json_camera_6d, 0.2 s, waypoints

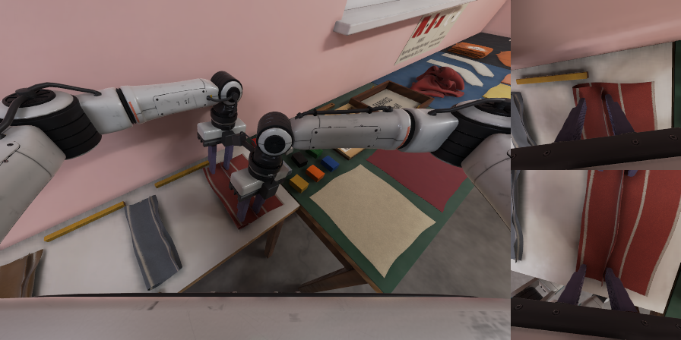R -19 118 478, -20 70 68, 80 -29 53, 41. L -121 -9 576, -20 70 68, 80 -28 53, 41. Base. Head 0 52. Camera 1273, 0 -61 -79
{"right": {"position": [-0.019, 0.118, 0.478], "rotation": [-0.568, -0.650, 0.504, 0.798, -0.285, 0.532], "gripper": 0.041}, "left": {"position": [-0.121, -0.009, 0.576], "rotation": [-0.566, -0.652, 0.505, 0.799, -0.282, 0.531], "gripper": 0.041}, "base": [0.000, 0.000, 0.000], "head": [0.001, 0.909]}

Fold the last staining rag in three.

{"right": {"position": [-0.018, 0.119, 0.481], "rotation": [-0.569, -0.649, 0.506, 0.817, -0.371, 0.442], "gripper": 0.041}, "left": {"position": [-0.120, -0.007, 0.579], "rotation": [-0.573, -0.644, 0.507, 0.815, -0.377, 0.440], "gripper": 0.041}, "base": [0.000, 0.000, 0.000], "head": [0.000, 0.909]}
